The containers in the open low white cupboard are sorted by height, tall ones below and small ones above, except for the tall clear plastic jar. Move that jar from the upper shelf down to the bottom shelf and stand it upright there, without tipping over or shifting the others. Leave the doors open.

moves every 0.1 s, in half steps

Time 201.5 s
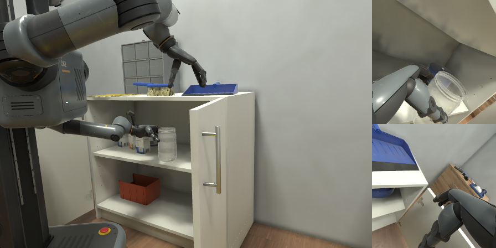C510 R499501475499600500600501510096t517487622i529606623m506607625r482607621e474459383 L468565540576543452447500415078t516502624i528406625m506408625r484411621e334530521

L461526430497522497500
L462542436498518496500
L463558449499514498500
L464570459497510499500
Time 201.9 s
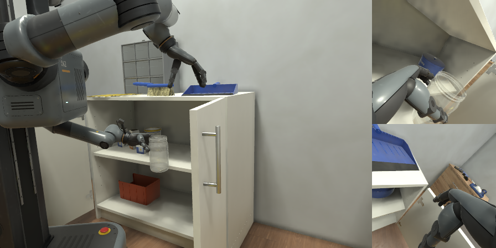C510 R499501475499600500600501510096t517487622i529606623m506607625r482607621e474459383 L460573525570541442436501423078t516502624i528406625m506408625r484411621e329526518

L464580470
L468586482e509522461
L470588492502498499500e514528458
L473590499501494502500
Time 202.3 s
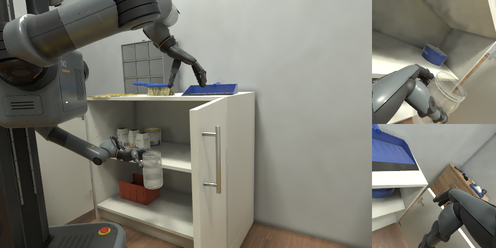C510 R499501475499600500600501510096t517487622i529606623m506607625r482607621e474459383 L453592521570540441435501424078t516502624i528406625m506408625r484411621e331530510

L478590510501490502500
L484586518500490500500
L490582526500488500500
L496576535501484502500
